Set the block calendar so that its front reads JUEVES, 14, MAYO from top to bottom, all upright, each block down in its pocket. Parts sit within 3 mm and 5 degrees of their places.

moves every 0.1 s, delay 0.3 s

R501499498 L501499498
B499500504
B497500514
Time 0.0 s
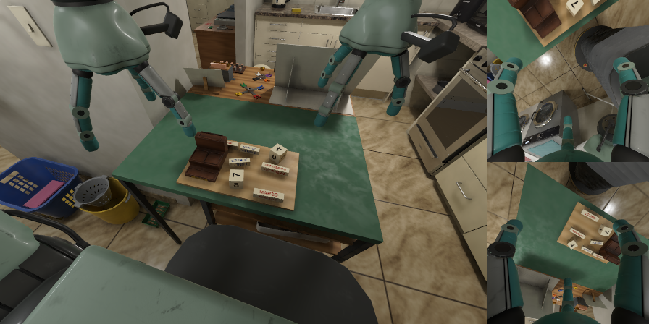C550 R549545327500600500404500528142t500418647i571541647m429541647e601505284 L460545312500600500596500472142t500582647i571459647m429459647e395488285 E517549

B495499529
L499498498 B492498544
B489498556
B487498566
B486497573
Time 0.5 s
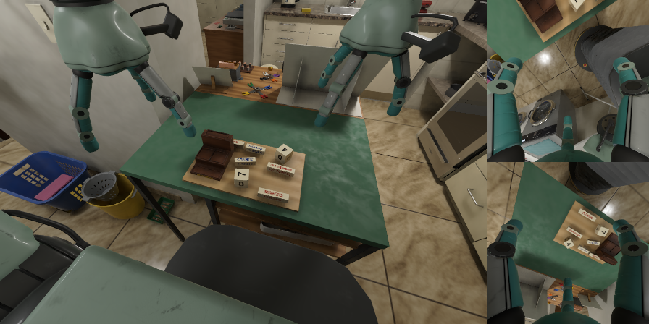C550 R549545327500600500404500528142t500418647i571541647m429541647e602505282 L460545312500600500596500472142t500582647i571459647m429459647e396488287 E517549

R500499499 B485497577
B485497578
B486497577
B487497572
B488498563
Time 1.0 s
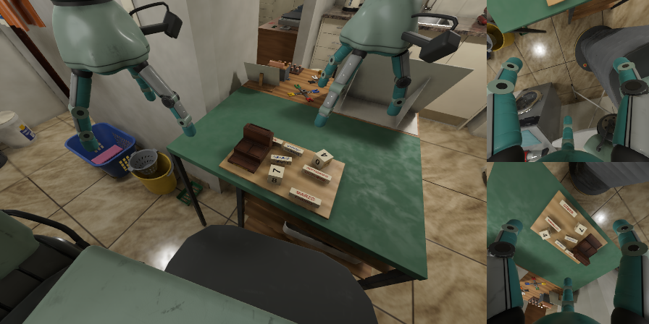C550 R549545327500600500404500528142t500418647i571541647m429541647e603505282 L460545312500600500596500472142t500582647i571459647m429459647e397488289 E517549

B490499552
B493499539
B495499525
hold
hold
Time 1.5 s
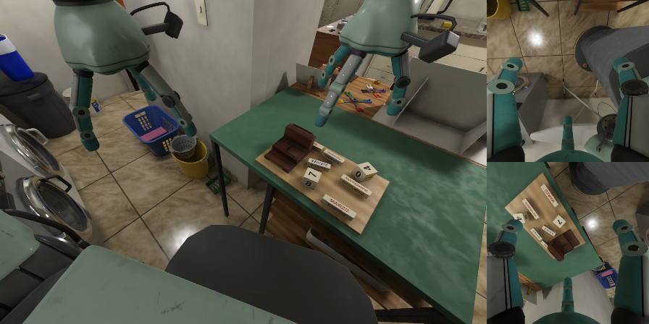C550 R549545328500600500404500528142t500418647i571541647m429541647e602505284 L461545312500600500596500472142t500582647i571459647m429459647e397488288 E517549

hold
hold
hold
hold
E490499
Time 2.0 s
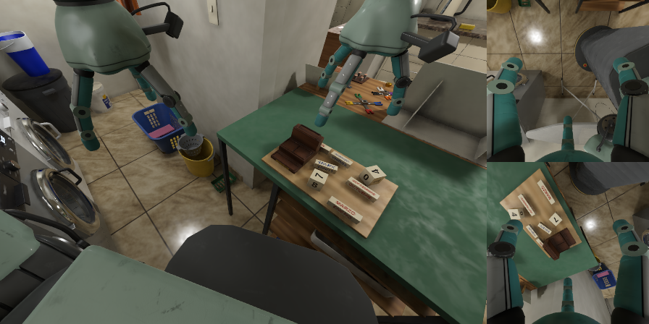C550 R549545328500600500404500528142t500418647i571541647m429541647e601505284 L461545312500600500596500472142t500582647i571459647m429459647e395488285 E517549

E464497
E430495
E400493
E385491
E391492
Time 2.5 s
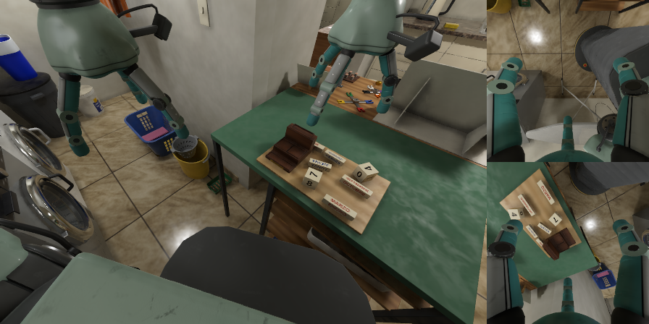C549 R542545330500600500402500522142t500418647i571541647m429541647e597505291 L455545309500600500598500478142t500582647i571459647m429459647e392488278 E513549

E416494
hold
hold
hold
hold
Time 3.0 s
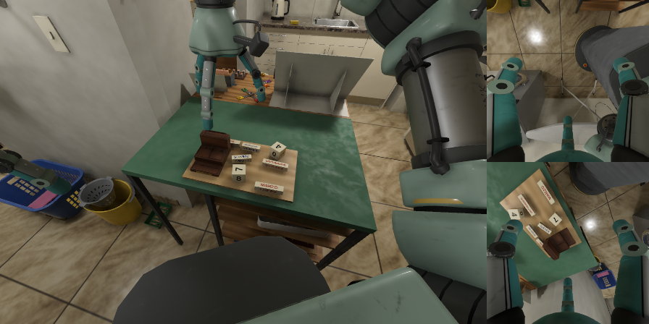C547 R487546336500600500405500470142t500418647i571541647m429541647e555506329 L423546275500600500596500529142t500582647i571459647m429459647e383489216 E484547

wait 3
Rt500501499i496498500m504498500
Rt500516505i495497501m505497501
Rt500533508i495497501m505497501
Rt500533506i494496500m506496500
Rt500537501i494496500m506496500
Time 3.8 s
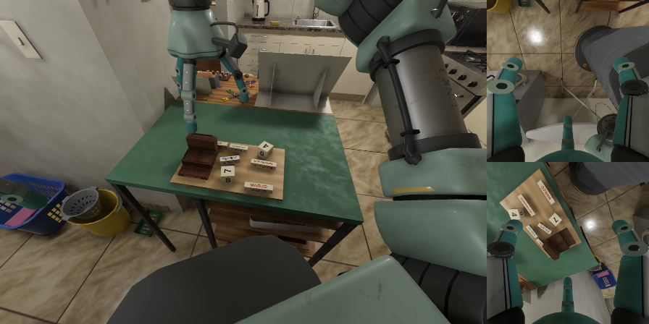C547 R482546336500600500406500466142t500419646i568540647m432540647e550506332 L420546271500600500594500534142t500582647i571459647m429459647e384489211 E481547

Rt500540493i494496500m506496500
Rt500538489i493496500m507496500
Rt500536482i493496499m507496499
Rt500532476i493496499m507496499
Rt500528472i496498499m504498499
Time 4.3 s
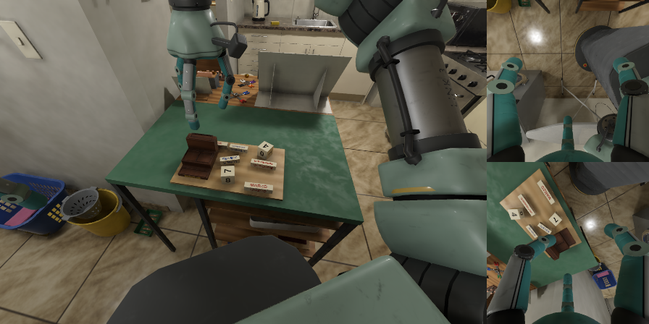C547 R482546336500600500406500466091t500477650i560534648m440534648e550506332 L420546271500600500594500534142t500582647i571459647m429459647e384489211 E481547

Rt500522475
Rt500515481
Rt500509489
Rt500503491
hold
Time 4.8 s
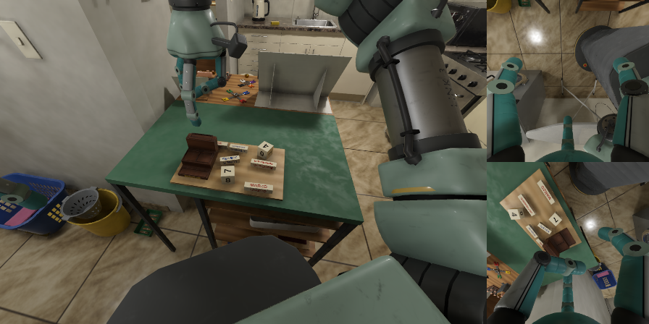C547 R482546336500600500406500466077t500520617i552530647m448530647e550506332 L420546271500600500594500534142t500582647i571459647m429459647e384489211 E481547

R502499499t500499495
R503498499t500499496
hold
Rt500500498
hold
hold
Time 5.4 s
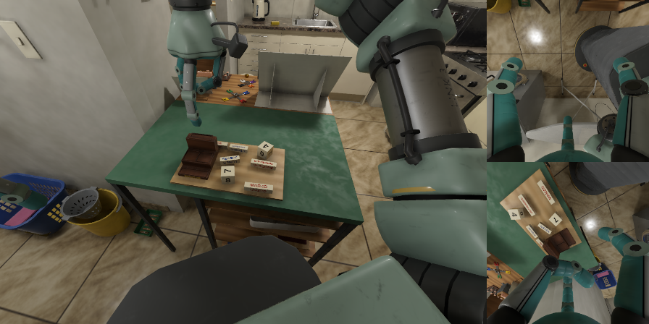C547 R482546336500600500406500466082t500528601i552530647m448530647e550506332 L420546271500600500594500534142t500582647i571459647m429459647e384489211 E481547

R502507503502495500500t500500501
R504515508505490501500
R505525515507484501500
R506530519509480501500t500500501
R507537523511476499500t500500502
R507543525513472498500
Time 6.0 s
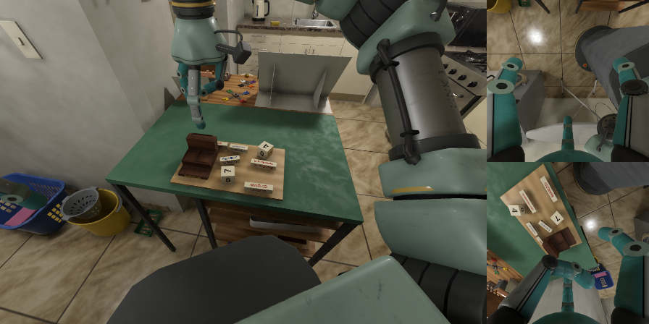C547 R483549338500600503409501459082t500528600i552530647m448530647e551507333 L420546271500600500594500534142t500582647i571459647m429459647e384489211 E481547

R507546527514470497500
R506547527515469496500
R506547527515469495500
R506548526515469494500
R505548526515470492500t500500499
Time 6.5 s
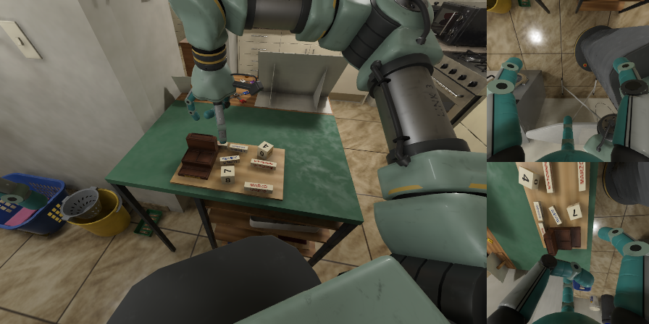C547 R485568349497598520433513427082t500528602i552530646m448530646e557516337 L420546271500600500594500534142t500582647i571459647m429459647e384489210 E481547

R505547525516471491500
R504544522516472490500t500500499
R504541520515474490500
R504538517513478490500
R504534515512481491500t500500501
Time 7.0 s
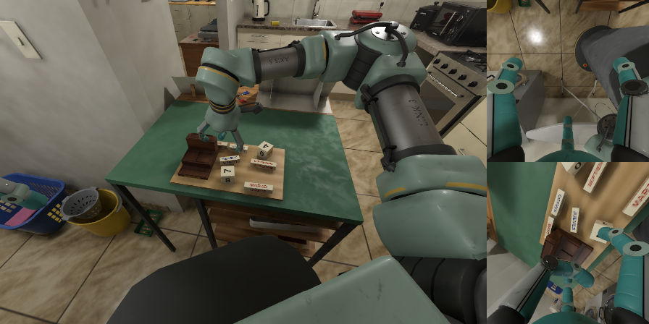C547 R487589362493591541475538411082t500528601i552530646m448530646e560526340 L420546271500600500594500534142t500582647i571459647m429459647e384489210 E481547

R503530512510485492500
R502525509508488494500
R502516505505493496500
hold
hold
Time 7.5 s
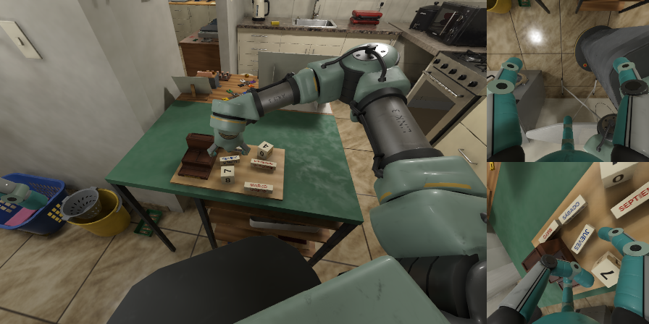C547 R488606370491583555509555417082t500528602i552530646m448530646e561534342 L420546271500600500594500534142t500582647i571459647m429459647e384489210 E481547

Rt500500499
hold
R500499499
hold
R500504501t500499499
R499512505
R498520507t500500499
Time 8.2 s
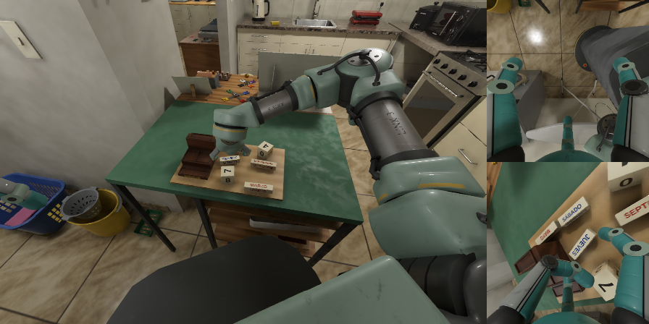C547 R488609371490582557514558420082t500528601i552530646m448530646e560537343 L420546271500600500594500534142t500582647i571459647m429459647e384489210 E481547

R498523507
R499523506499500501500t500501500
R500519504t500501501
R501513503t500500501
Rt500499499
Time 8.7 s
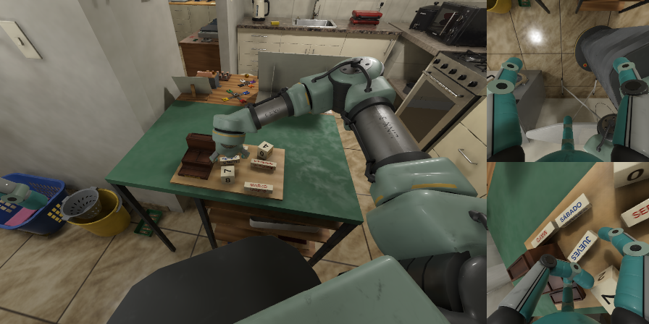C547 R487615373490582557514557419082t500528600i552530646m448530646e558541343 L420546271500600500594500534142t500582647i571459647m429459647e384489210 E481547

R501502500t500499499
Rt500499499
Rt500500499
R501499499
Rt500501500i498500500m508495500
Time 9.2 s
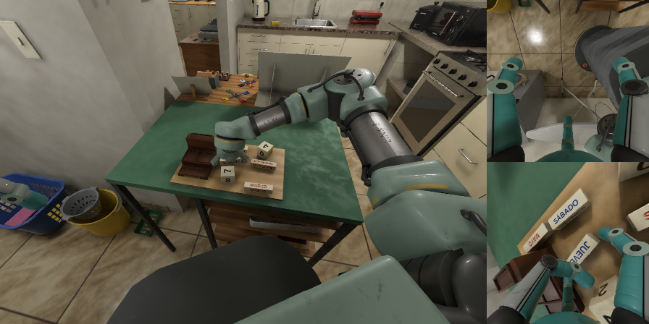C547 R487621375490582556514557419082t500527600i552530646m448530646e558546344 L420546271500600500594500534142t500582647i571459647m429459647e384489210 E481547

Rt500500501i492496500
Rt500500502m508495500
Rt500500503m507496500
Rm507496500
Ri496498500m508496499
Rm507498499
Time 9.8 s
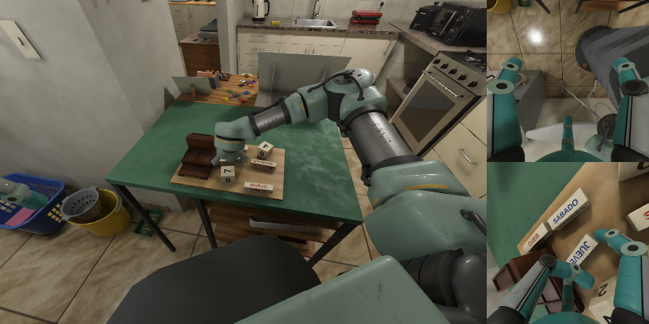C547 R487621375490582556514557419072t500528600i546526646m456525646e558546344 L420546271500600500594500534142t500582647i571459647m429459647e384489210 E481547

Ri495499500m505500499
Ri494499500m504501500
hold
hold
hold
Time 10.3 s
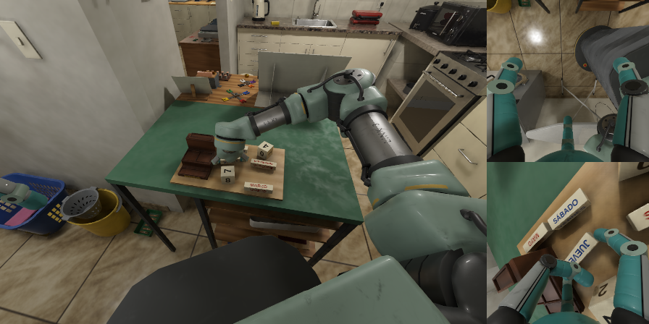C547 R487621375490582556514557419070t500528602i547525646m458523646e558546344 L420546271500600500594500534142t500582647i571459647m429459647e384489210 E481547

hold
R500498500
hold
hold
hold
R506488499
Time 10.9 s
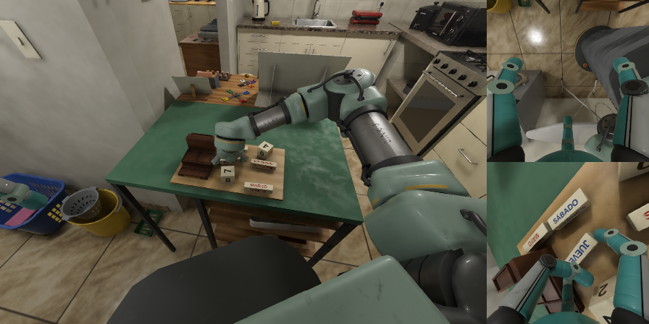C547 R487621375490582556514557419070t500528602i546526646m458524646e558546344 L420546271500600500594500534142t500582647i571459647m429459647e384489210 E481547

R509477500501499499500e507483498
R506465501502494494500e502472497
R497460501503487489500e491465496
R489455500503480483500e482459494
R484453500503477480500
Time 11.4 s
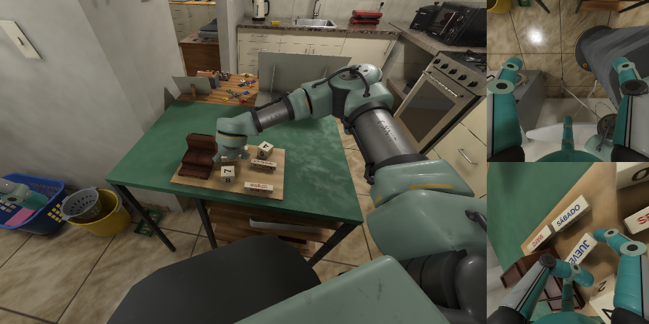C547 R488616375490582556515557419070t500528602i546526646m458524647e560544343 L421546271500600500594500534142t500582647i571459647m429459647e384489210 E481547

R482456500503475477500
R482463499503474477500
R482472499503473476500
R483481499503473476500
R483489498503473476500
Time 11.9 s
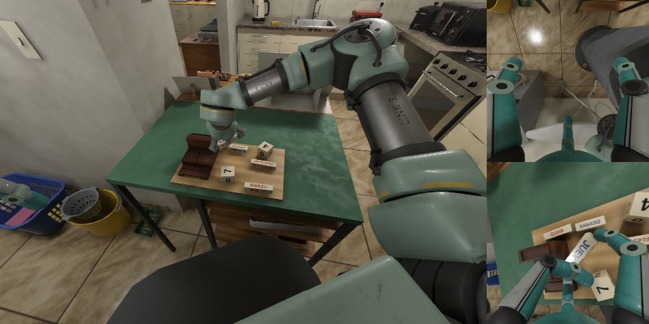C547 R483598376494581558554551434070t500528602i546526646m458524647e553526340 L420546271500600500594500534142t500582647i571459647m429459647e384489210 E481547

R485495498503473476500
R485499498502473476500
R486502498501474476500
R487503498501474476500
R488504498501474476500
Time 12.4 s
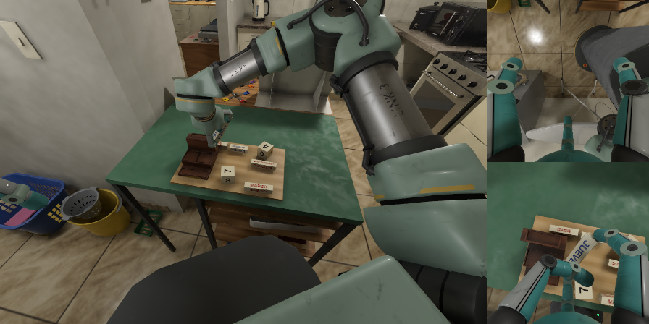C547 R475591375500579561591526467070t500528602i546526646m458524647e541515336 L420546271500600500594500534142t500582647i571459647m429459647e384489211 E481547

R489503498500474476500
R489503498500474475500
R490503498500474475500
R491504499499474475500
R492503499499475475500e479504493
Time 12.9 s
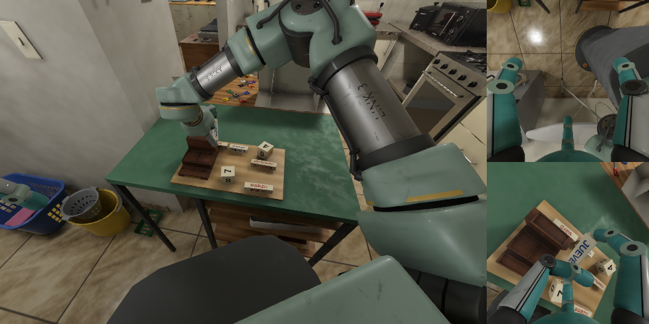C547 R469593375504578563599489507070t500528602i546525646m458524647e529512332 L421546271500600500594500534142t500582647i571459647m429459647e384489210 E481547

R492503499498475475500e481508496
R493504499498475474500e482509496
R494504500498475474500e485511499
R494505500498475474500e484511498
R494505500497476475500e486512499
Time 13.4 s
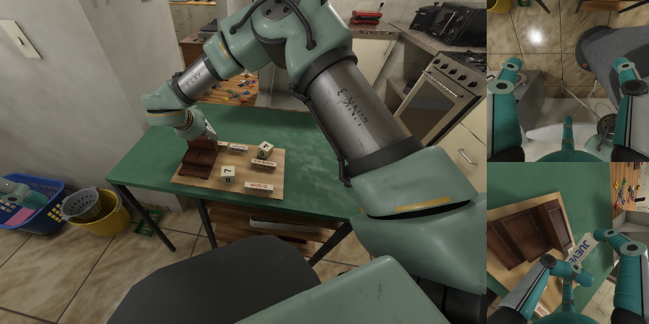C547 R465595375510576564577453544070t500528602i546525646m458524647e519512328 L421546271500600500594500534142t500582647i571459647m429459647e384489211 E481547

R495505500497478477500e488511499
R496505501497480479500e491514502
R497504501498483482500e493514503
R498505502498485484500e492513502
R500510503498490489500e493514502
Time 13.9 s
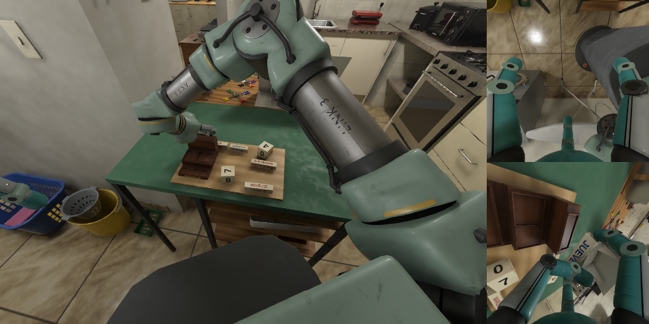C547 R462598375514574566533434567070t500528602i546525646m458524647e513516327 L421546271500600500594500534142t500582647i571459647m429459647e385489211 E481547

R501513505499494493500e495517504
R502511504
hold
hold
hold
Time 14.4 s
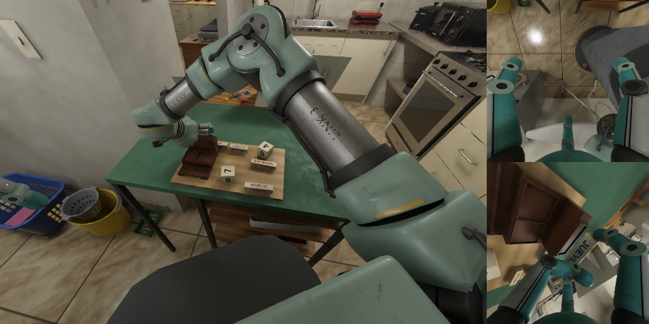C547 R461602377517572567507431572070t500528602i546525646m458524647e510521328 L421546271500600500594500534142t500582647i571459647m429459647e384489211 E481547

hold
R502501500501499500500
R504504500502498499500
R504506500502498499500
R503505500
R501503499
R501501499
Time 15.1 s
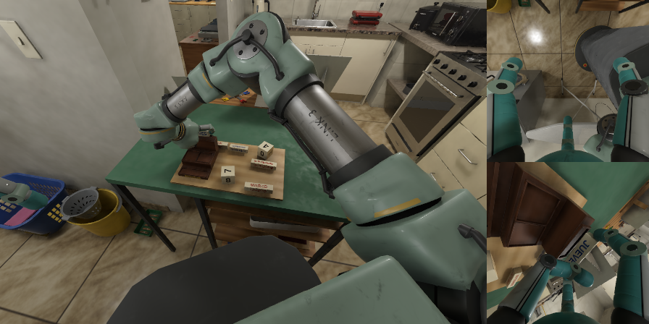C547 R461603377517572568507431572070t500528602i546525646m458524647e510523329 L421546271500600500594500534142t500582647i571459647m429459647e385489211 E481547

R499500500501500501500
R498500501501500502500
R499500502501500504500
R501500502501500506500
R502501501505500505500
